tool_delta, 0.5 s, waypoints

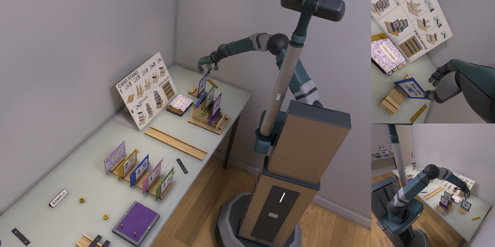R 191 1074 1589, 14 96 24, -88 0 48, 24, tips 15 27 124, 21 66 126, 4 66 125. Base. Camera 1279, 5 69 72, 100 -7 0

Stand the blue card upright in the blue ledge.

R482513511499499500500t500499500i500500500m500500500 B500500500
